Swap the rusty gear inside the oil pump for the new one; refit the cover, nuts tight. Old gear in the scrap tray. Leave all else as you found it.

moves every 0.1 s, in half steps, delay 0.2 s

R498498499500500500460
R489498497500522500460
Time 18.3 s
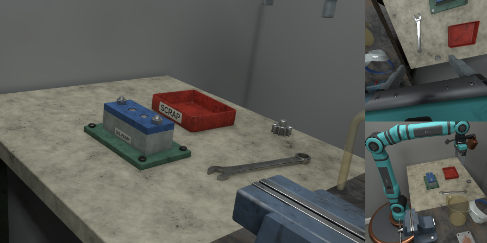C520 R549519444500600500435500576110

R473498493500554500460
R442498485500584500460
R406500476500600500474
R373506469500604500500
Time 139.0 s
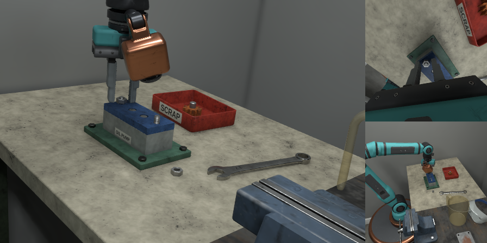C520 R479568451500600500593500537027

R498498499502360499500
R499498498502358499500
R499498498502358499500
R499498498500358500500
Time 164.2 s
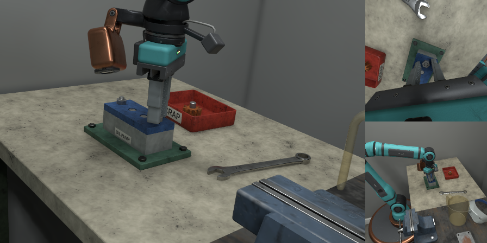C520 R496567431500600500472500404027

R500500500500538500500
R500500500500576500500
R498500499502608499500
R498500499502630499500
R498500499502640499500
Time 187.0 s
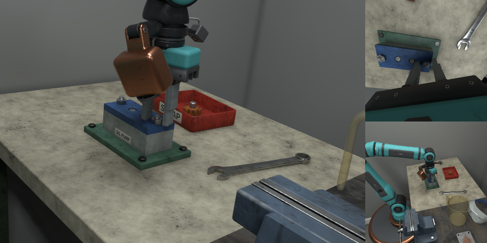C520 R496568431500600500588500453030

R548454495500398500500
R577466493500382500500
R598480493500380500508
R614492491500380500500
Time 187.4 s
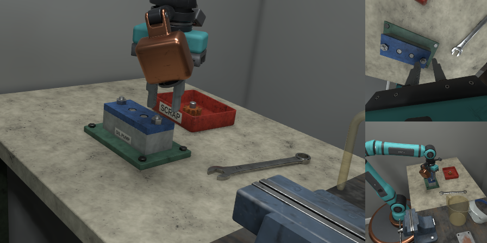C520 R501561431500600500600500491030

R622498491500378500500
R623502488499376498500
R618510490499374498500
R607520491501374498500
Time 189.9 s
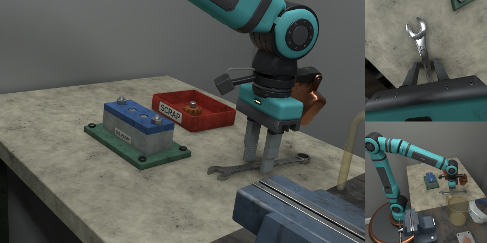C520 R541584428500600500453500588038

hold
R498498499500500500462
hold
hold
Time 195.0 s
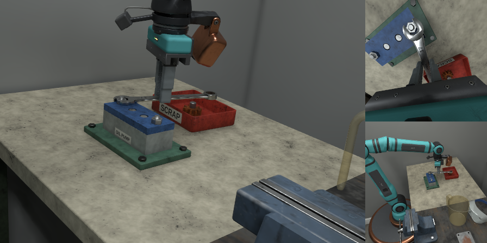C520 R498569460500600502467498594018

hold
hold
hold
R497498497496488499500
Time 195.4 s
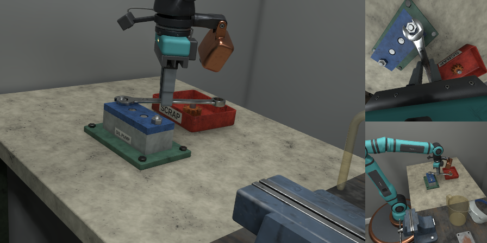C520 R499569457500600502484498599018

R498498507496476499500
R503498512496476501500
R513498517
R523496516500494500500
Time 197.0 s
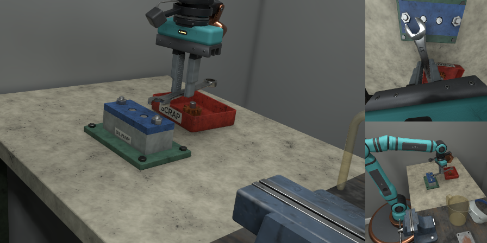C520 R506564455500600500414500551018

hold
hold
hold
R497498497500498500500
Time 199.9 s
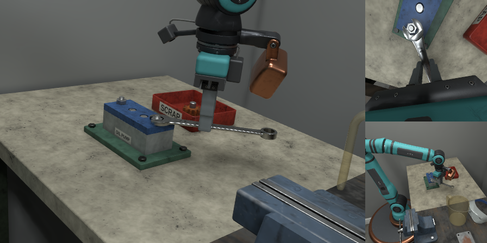C520 R517569430500600502518498598018

R499498498494488502500
R502498508494476502500
R509498510496474501500
R518498512
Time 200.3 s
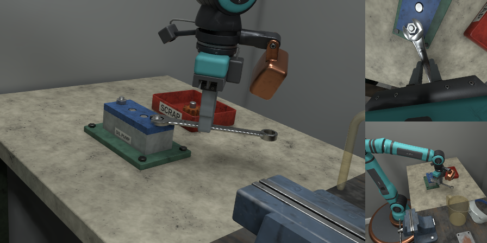C520 R517569429500600502519498598018

R527496509
R531492506
R524480506499496498500
R518468503499492498500
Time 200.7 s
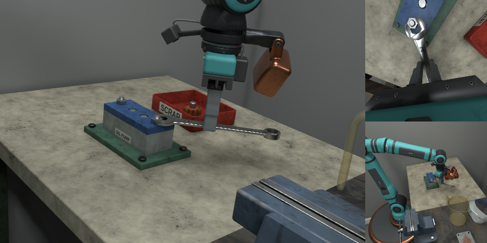C520 R519569431499600500508500600018

R530466496499476498500
R554476487500460500500
R584506474500448500500
R599536468500444500500
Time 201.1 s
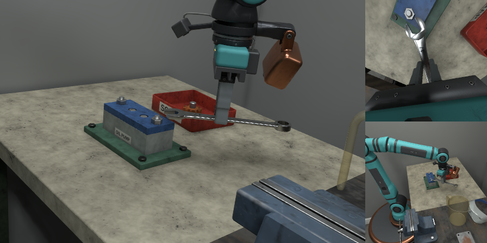C520 R523565431500600500503500600018

R582574475500444500500
R553596489500446500500
R521592502500456500500
R504570507499470498500
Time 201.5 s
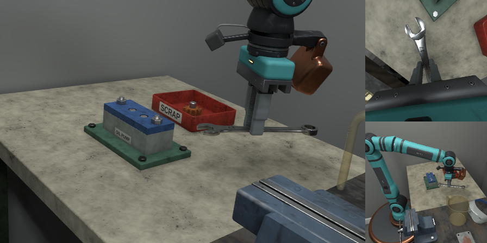C520 R538569427500600500472500596018

R497542505499484498500
R497522503
hold
R498500501
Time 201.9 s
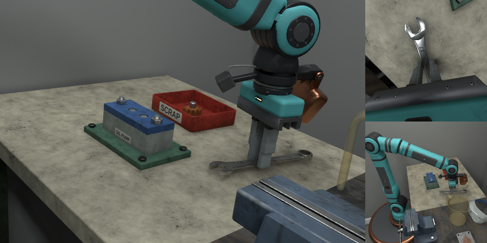C520 R541583428500600500453500588018

hold
hold
R498498499500500500520
hold
hold
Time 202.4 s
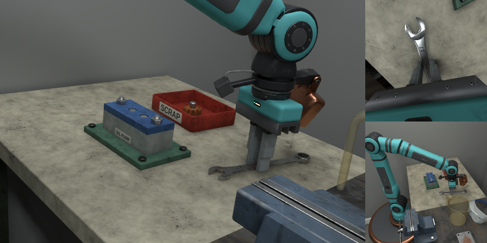C520 R541584428500600500452500588018

hold
R498492501
R498478501
R498456501
R498434499
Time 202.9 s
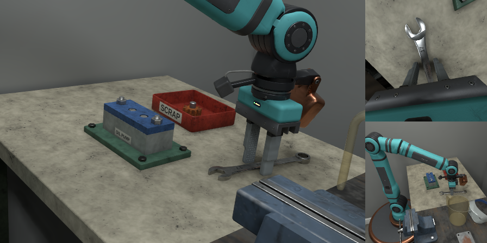C520 R541584428500600499452500588038

R498408499
R499382498
R498366501
R498364501
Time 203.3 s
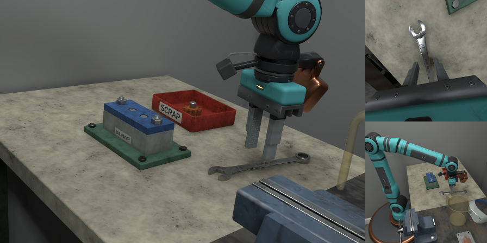C520 R541575428500600500452500588038

R498384501500500500540
R498414499500500500540
R498448499500500500540
R498474499501500502540
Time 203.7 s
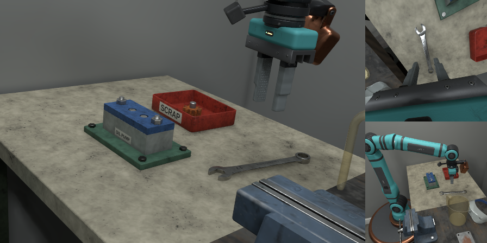C520 R541553428500600500452500588048

hold
hold
hold
hold
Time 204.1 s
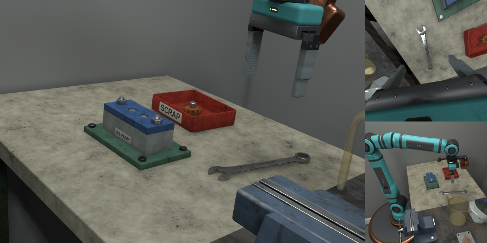C520 R541547428500600500452500588109

hold
hold
hold
hold
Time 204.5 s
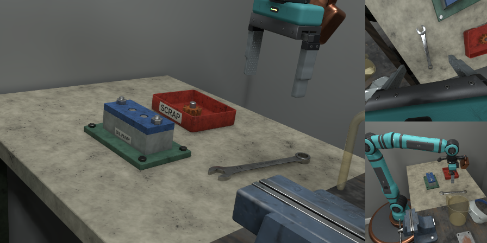C520 R541547428499600500452500588109

hold
hold
hold
hold
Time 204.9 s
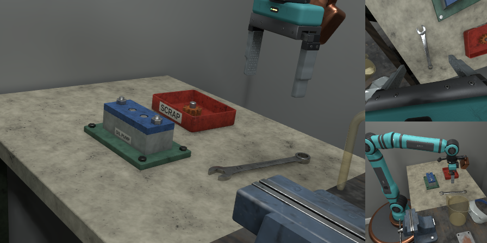C520 R541547428499600500452500588109

done
